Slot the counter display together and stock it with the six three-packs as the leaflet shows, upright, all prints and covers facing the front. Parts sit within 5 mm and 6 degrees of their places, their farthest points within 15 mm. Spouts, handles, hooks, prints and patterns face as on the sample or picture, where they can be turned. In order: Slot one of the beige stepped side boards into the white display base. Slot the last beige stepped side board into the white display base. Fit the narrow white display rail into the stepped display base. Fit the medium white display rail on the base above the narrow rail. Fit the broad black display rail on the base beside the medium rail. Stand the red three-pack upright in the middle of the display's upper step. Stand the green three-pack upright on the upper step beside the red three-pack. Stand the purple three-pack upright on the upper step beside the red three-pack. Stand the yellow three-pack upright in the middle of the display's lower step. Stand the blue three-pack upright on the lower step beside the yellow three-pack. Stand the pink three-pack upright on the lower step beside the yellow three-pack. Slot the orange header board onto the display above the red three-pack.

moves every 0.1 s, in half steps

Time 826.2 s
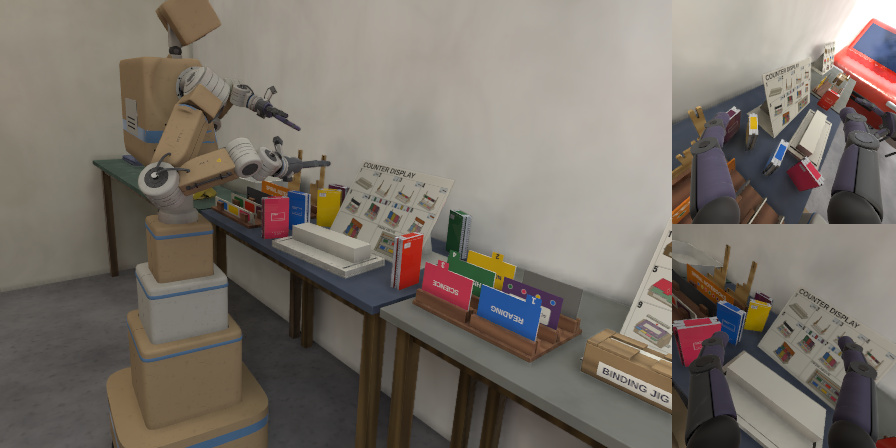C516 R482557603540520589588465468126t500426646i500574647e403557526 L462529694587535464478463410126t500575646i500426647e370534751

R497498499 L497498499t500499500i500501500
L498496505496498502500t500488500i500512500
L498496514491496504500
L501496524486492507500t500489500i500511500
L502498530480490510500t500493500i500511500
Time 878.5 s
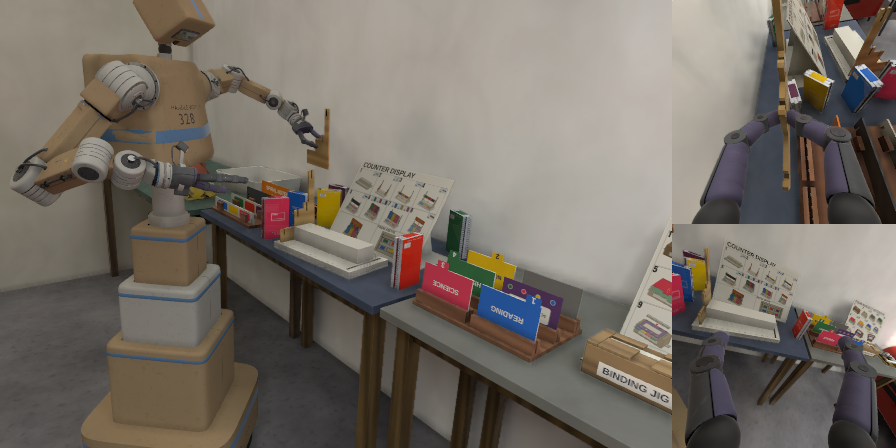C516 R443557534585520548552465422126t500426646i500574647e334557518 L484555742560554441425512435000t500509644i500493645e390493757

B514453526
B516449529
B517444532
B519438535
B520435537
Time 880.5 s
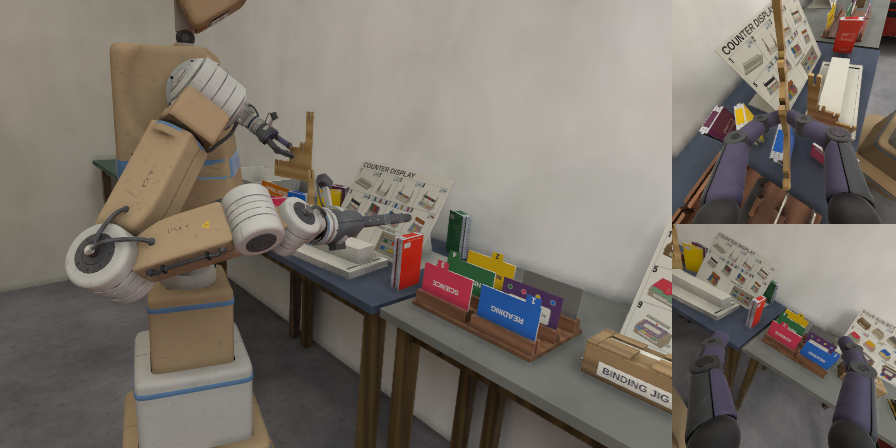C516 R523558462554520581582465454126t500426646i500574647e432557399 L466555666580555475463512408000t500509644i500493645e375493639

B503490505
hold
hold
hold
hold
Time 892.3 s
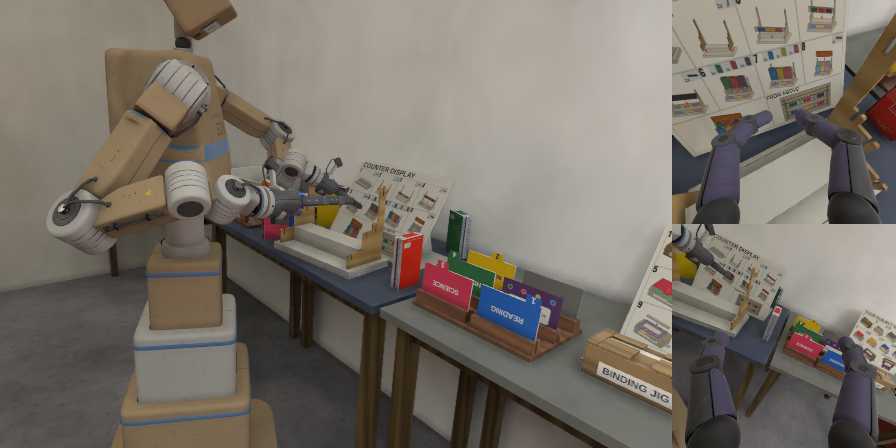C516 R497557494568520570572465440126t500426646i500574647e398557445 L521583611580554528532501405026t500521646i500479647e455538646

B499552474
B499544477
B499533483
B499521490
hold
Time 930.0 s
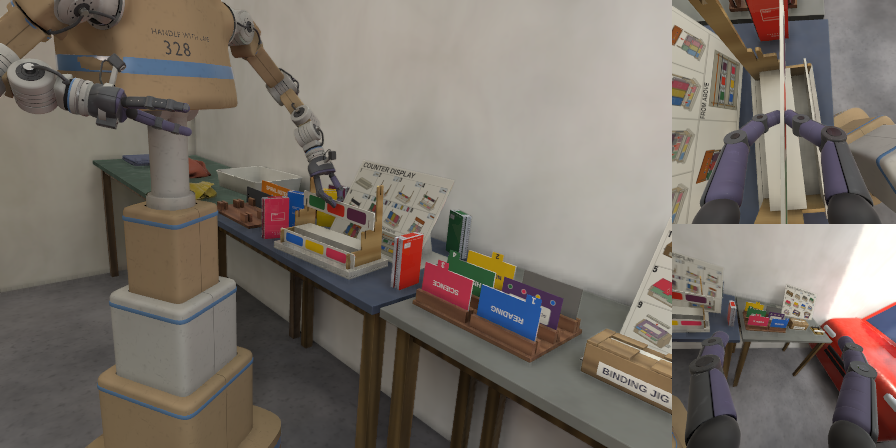C516 R437514463596520521527465410126t500426646i500574647e323508476 L504581602541582460426504433000t500506645i500492646e455500678

L470506529500482500500
L483502520500490500500
hold
hold
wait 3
L498498501
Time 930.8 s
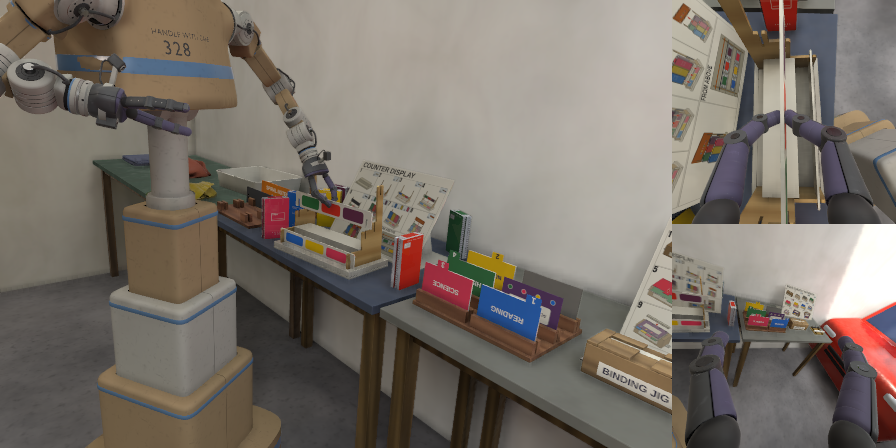C516 R437514463596520521526465410126t500426646i500574647e323508476 L501582605544582462431504428000t500506645i500492646e452499680

L496502502
L495504503
L496504504
L495504503
L496506502
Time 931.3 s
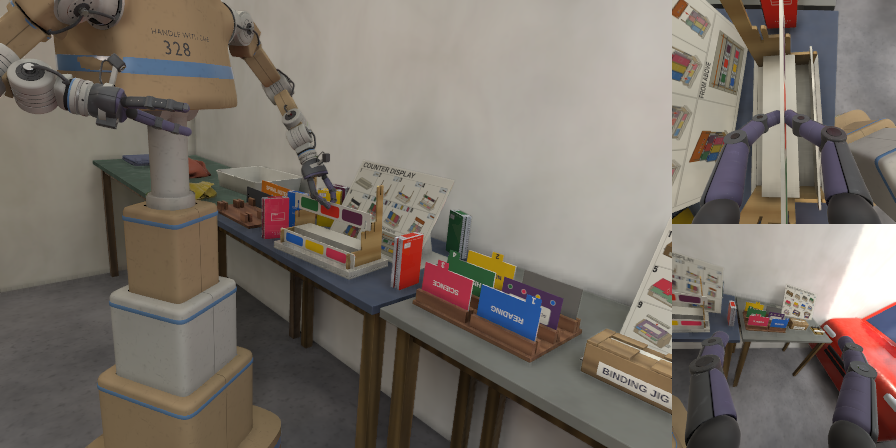C516 R437514463596520521526465410126t500426646i500574647e323508476 L500584606544582462431504428000t500506645i500492646e451500680

L498508501
L498508501
L498508501
L498508501
L499508498
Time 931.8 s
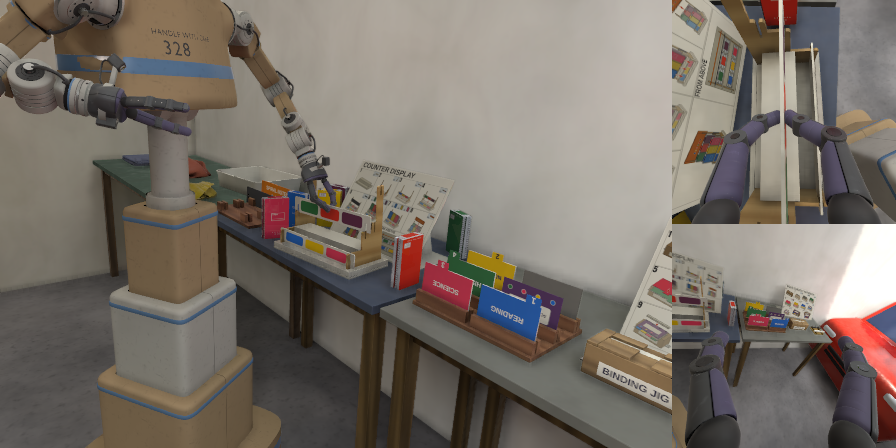C516 R437513463596520521526465410126t500426646i500574647e323508476 L500586606544581462431504428000t500506645i500492646e450501679

L497510499
L498512501t500472481e504504496
L498514501
L502512499
L500514500
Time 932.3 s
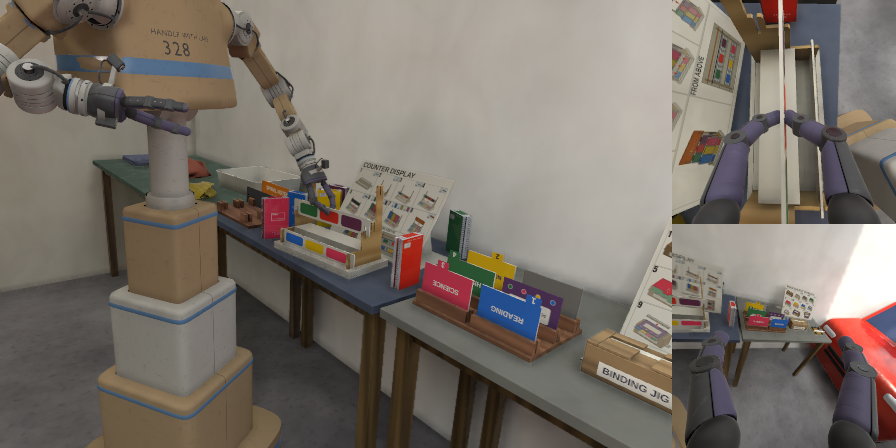C516 R436513463596520521526465410126t500426646i500574647e323508476 L500589606544581462431504428000t500505645i500492646e450502678

L500516500
L500516500
L500518500
L500522500t500471480i500543467
L502522499
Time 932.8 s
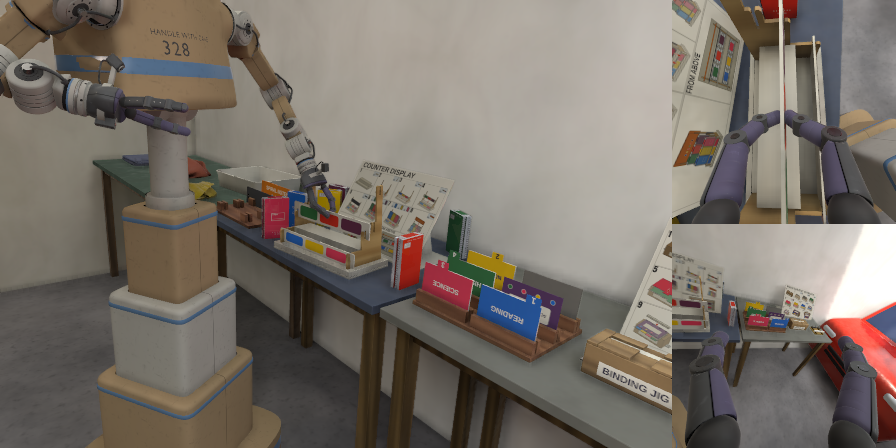C516 R436514463596520520526465410126t500426646i500574647e323508476 L500591606544581462431504428000t500505644i500492645e450504677

L501518497
L501518497
L503516496
L503510496
L503508496
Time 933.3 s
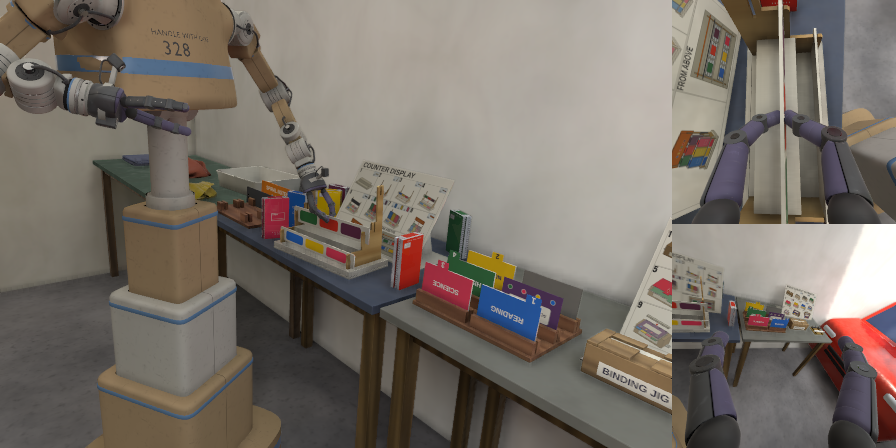C516 R436513463596520521526465410126t500426646i500574647e323508476 L500595606544582462431504428000t500505644i500492646e449506676

L504510496
L506510495
L506514495
L506518495
L504520496
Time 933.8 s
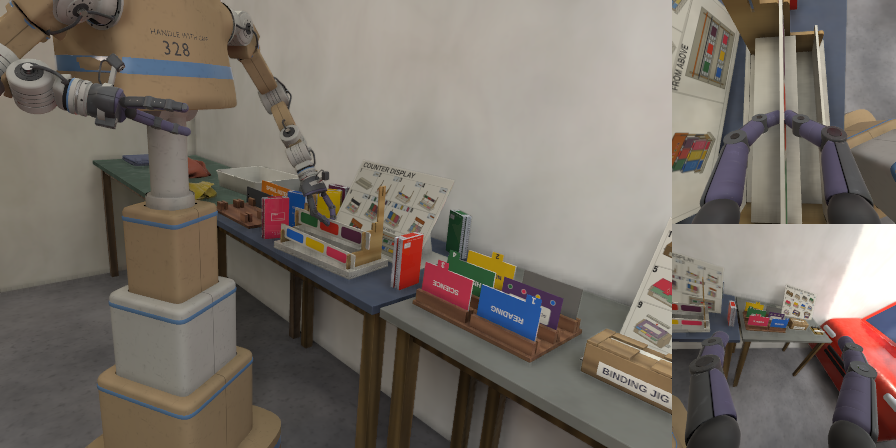C516 R436514463596520520526465410126t500426646i500574647e323508476 L500598606544582462431504428000t500505644i500492646e449508674

L498512501
L499510498
L499514498
hold
L500514500
hold
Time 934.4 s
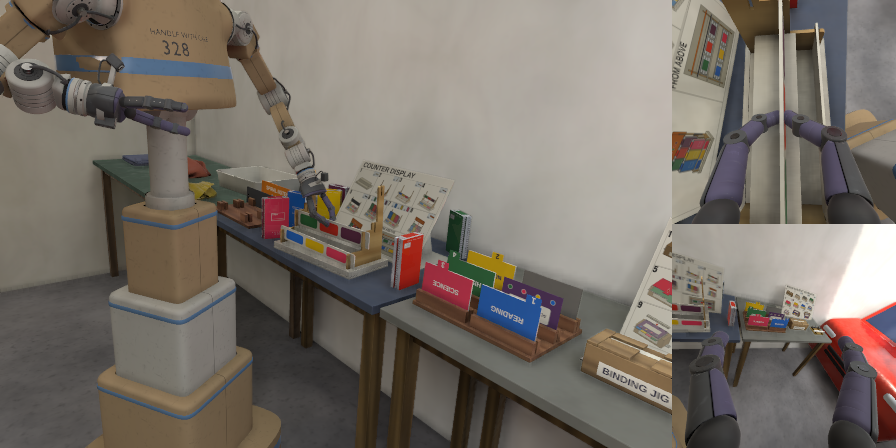C516 R436513463596520520526465410126t500426646i500574647e323508476 L500598606545581462431504428000t500505644i500492645e448508674

hold
L500506500t500484491i500525486
L499498498500500500500t500499500i500501500
L499498498t500502500i500499500
Lt500504500i500497500
Lt500504500i500497500
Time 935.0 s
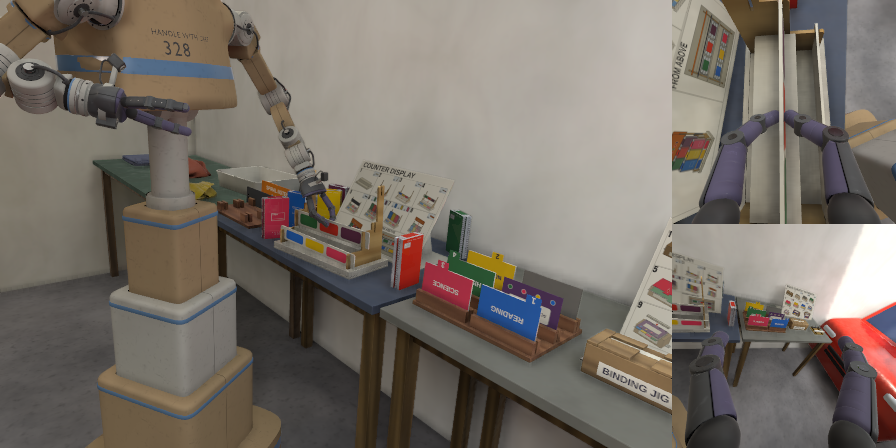C516 R437513463596520520526465410126t500426646i500574647e323508476 L500598606545581462431504428002t500508645i500489646e448508674

Lt500503500
L498494501
L492478506t500502500
L487460513t500503501i500499500
L483448515500502500500t500503501
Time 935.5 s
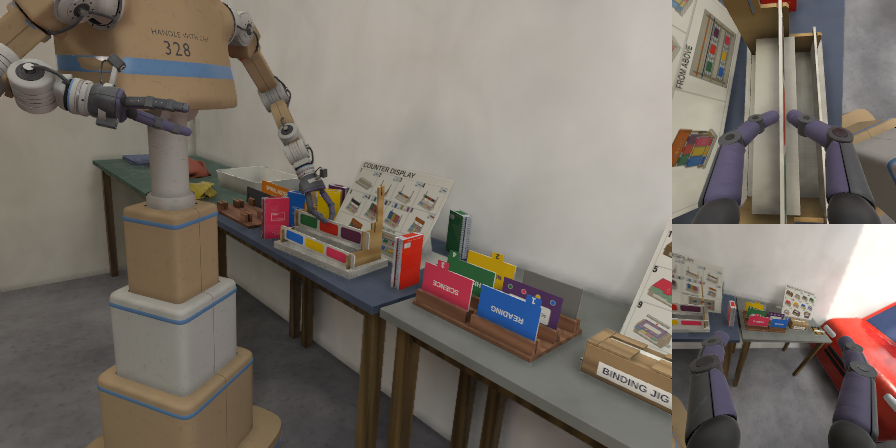C516 R437514463596520521527465410126t500426646i500574647e323508476 L499594607545581462431504428008t500512645i500487646e448505677

L483446515t500508501i500494500
L486446516502506499500t500509501i500493500
L487450520504514498500i500493500
L495458525506524495500
L498464528508532494500
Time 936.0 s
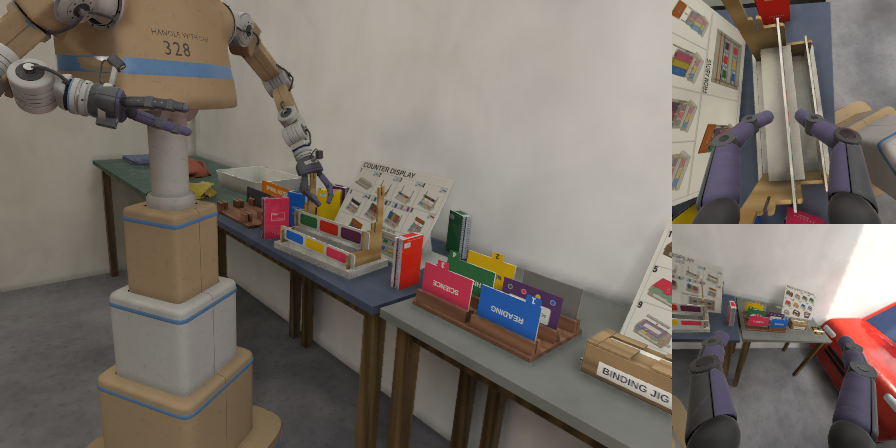C516 R437513463596520521526465410126t500426646i500574647e323508476 L496581612542581460424508436025t500521646i500480646e450493685

L501466529510536493500
L501466529511536495500
L501462529511536495500
L501462529511536495500
L498462528511538495500
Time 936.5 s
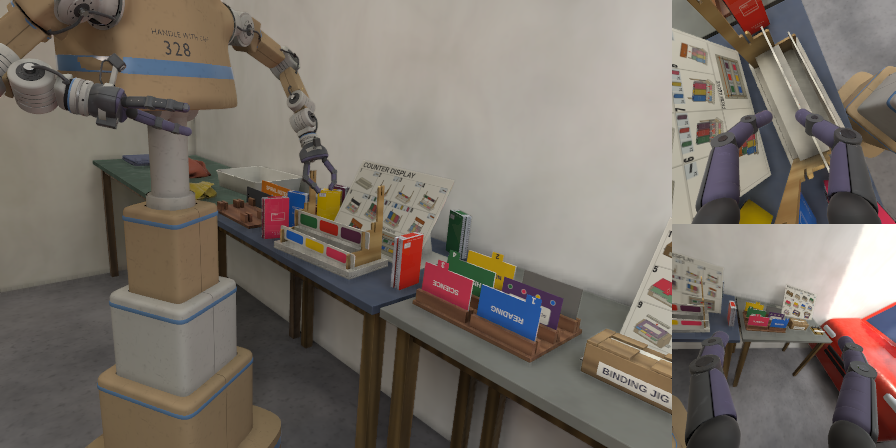C516 R437513463596520520526465410126t500426646i500574647e323508476 L496572619533583456408517465026t500522646i500479646e455477690

L496462527511536495500
L496460529511536495500
L496458529511538495500
L493460526511536495500
L491462527509536496500
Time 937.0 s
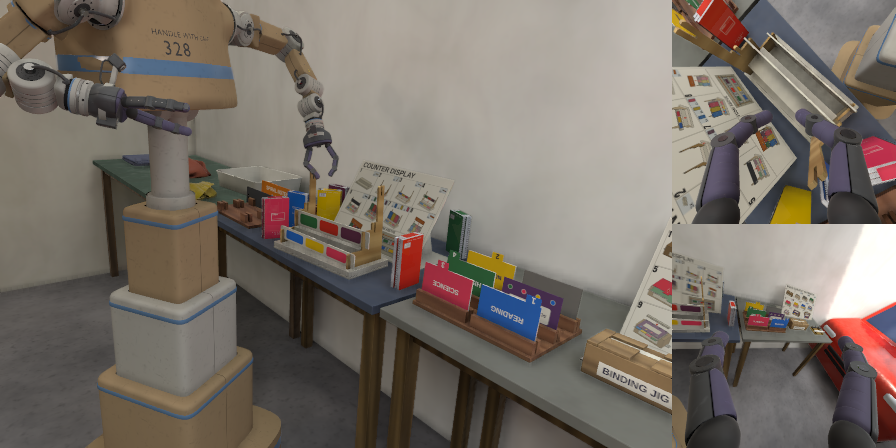C516 R437513463596520520526465410126t500426646i500574647e323508476 L495562627522587455403524499026t500522646i500479646e457462691

L490462525509536496500
L487462524509536496500
L484464526509538496500
L481470525510536497500
L479476529510536497500
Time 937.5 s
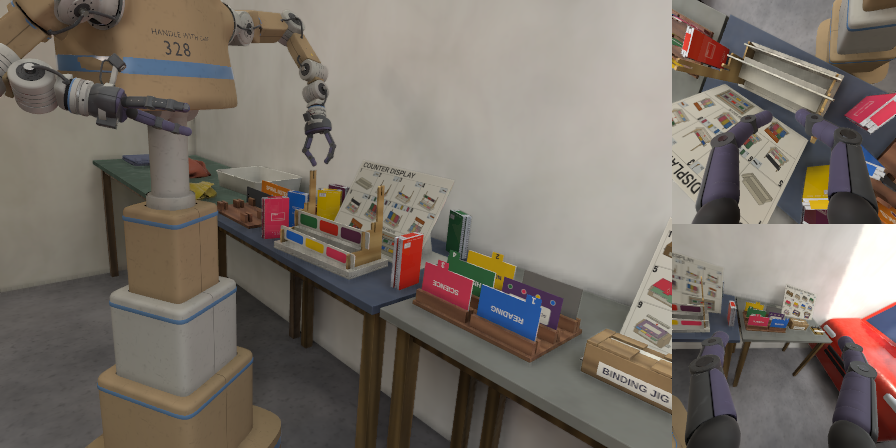C516 R437513463596520520526465410126t500426646i500574647e323508476 L491553634510590457410527533026t500522646i500479646e457449691

L475482530510536497500e493474499
L470492535511538499500e494480501
L469498536511538499500e502484495
L467504537511536499500
L464508540512536501500
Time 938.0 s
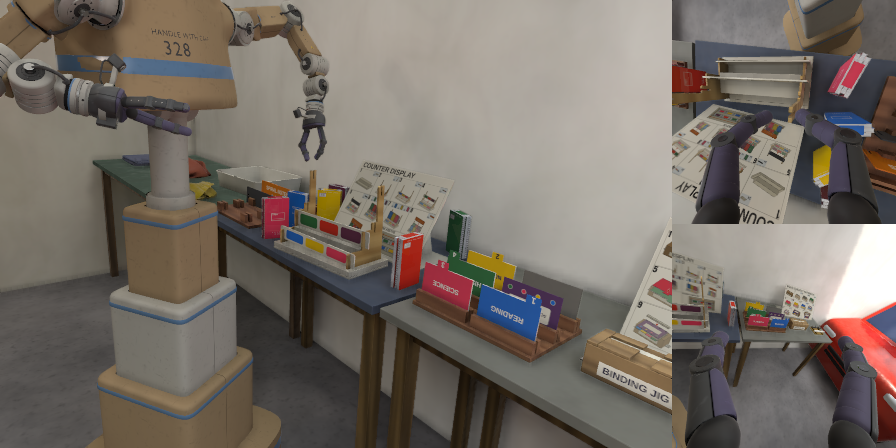C516 R437514463596520520526465410126t500426646i500574647e323508476 L484552643498593464427523564026t500522646i500479646e457443690

L462510541510536502500
L462512544510538502500
L462516546510538502500
L462518546510536502500
L462518546511536504500
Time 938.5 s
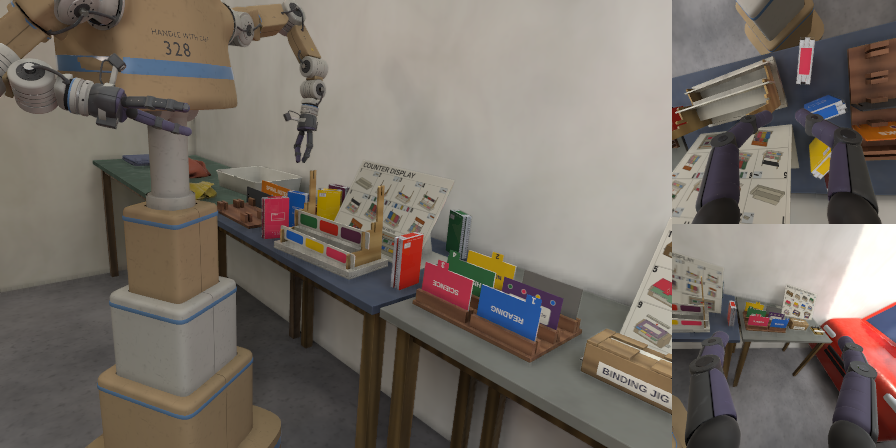C516 R437513463596520520527465410126t500426646i500574647e323508476 L474557655487596475452516586026t500522646i500479646e458442689

L463518547511536504500
L463520547511536504500
L465522547509536504500
L466522548510536506500
L467522550510536506500
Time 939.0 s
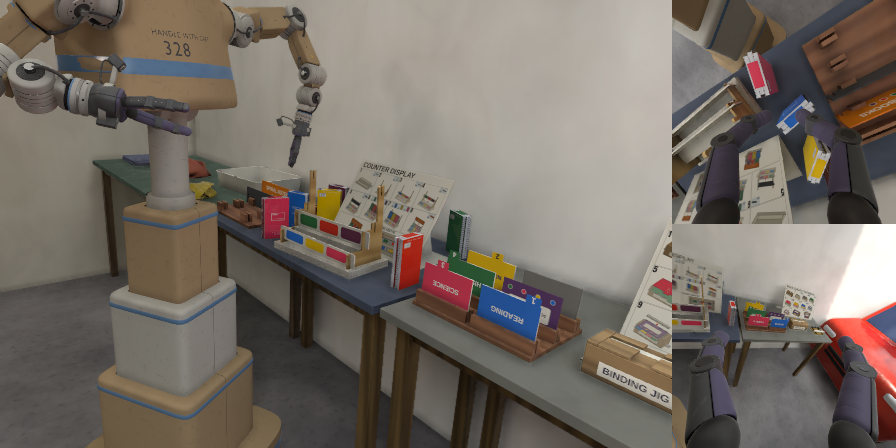C516 R437513463596520520527465410126t500426646i500574647e323508476 L465563669477597489483507598026t500522646i500479646e459445689

L468522552510538506500
L470522551510538506500
L470522551509536509500
L470522551509536509500
L472522552509536509500
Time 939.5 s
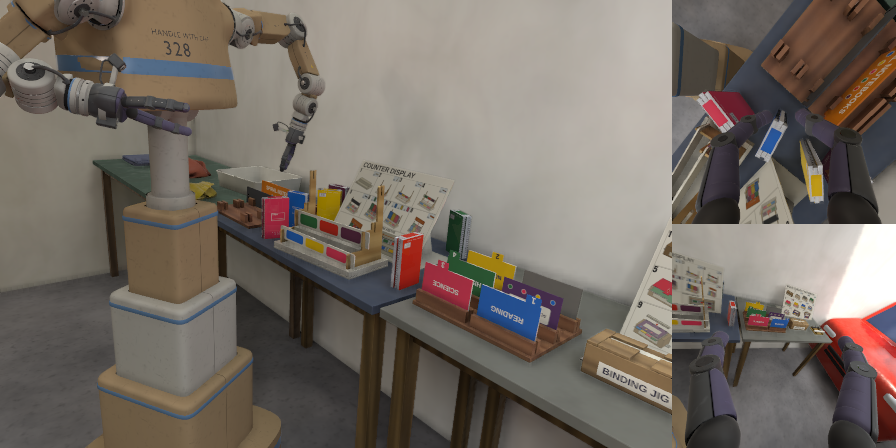C516 R437513463596520521527465410126t500426646i500574647e323508476 L457569683469595506517500599026t500522646i500479646e459452690

L475524553509536509500
L477524552508536512500
L479524551508536512500
L478522549508536512500
L479522551508536512500
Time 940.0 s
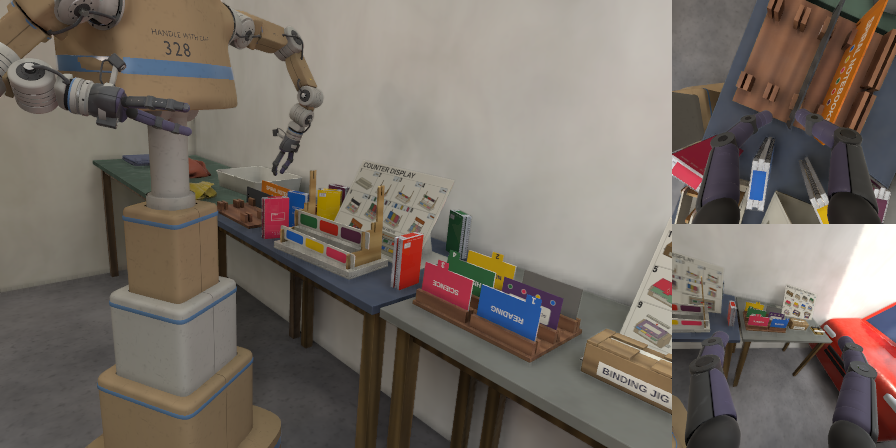C516 R437513463596520521527465410126t500426646i500574647e323508476 L451576697464591523548497588026t500522646i500479646e456463692

L480522550508536512500
L482522549509534513500
L484522548509534513500
L486520543508532512500
L488514535507526510500
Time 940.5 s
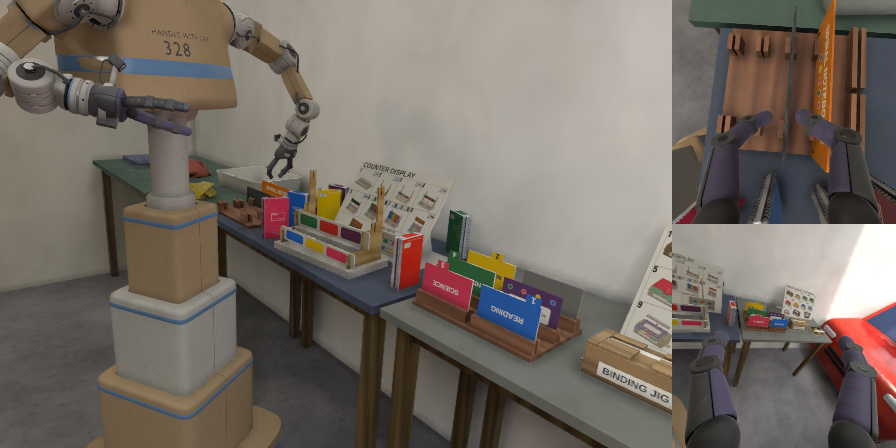C516 R437513463596520521527465410126t500426646i500574647e323508476 L446582711463584540573499569026t500522646i500479646e452474692

L494508523505518506500
L495504512504510503500
L497500504503504501500
hold
hold
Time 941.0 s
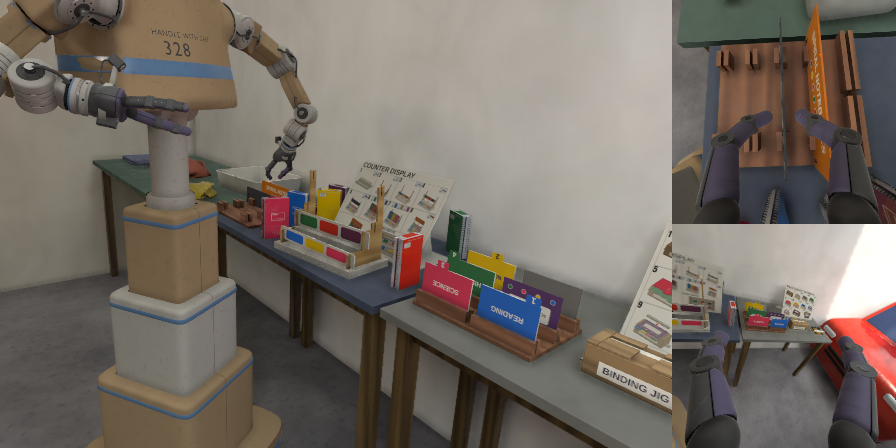C516 R437513463596520520526465410126t500426646i500574647e323508476 L445584715464582545579500562026t500522646i500479646e451477691

hold
hold
hold
L499498498
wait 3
L492512506
L485530514
L478546522
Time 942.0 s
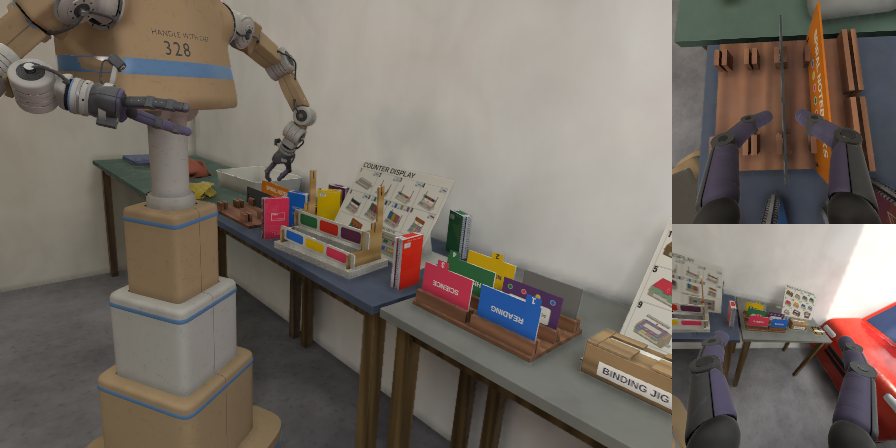C516 R437513463596520521527465410126t500426646i500574647e323508476 L444587716464582545578500562026t500522646i500479646e450480691

L475552526499500498500
L475548526
L478542522
L481538521
L481536521
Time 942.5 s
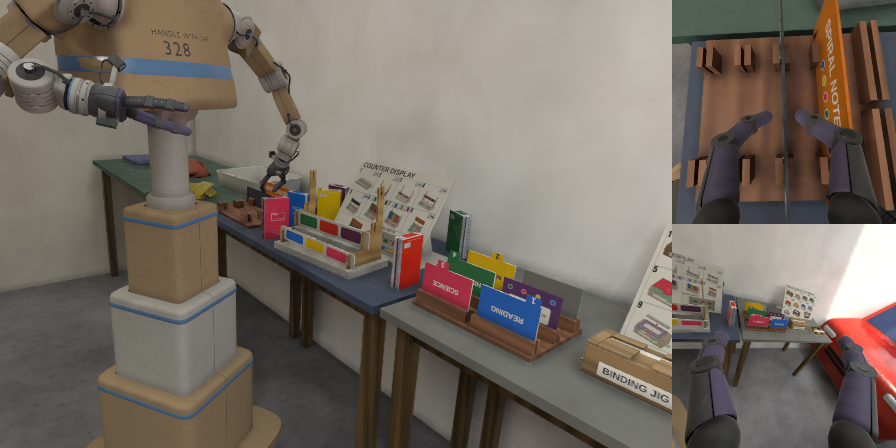C516 R436513463596520521527465410126t500426646i500574647e323508476 L438600723464582545578500562026t500522646i500479646e445491688

L483534520
L486530516
L491516509
hold
hold
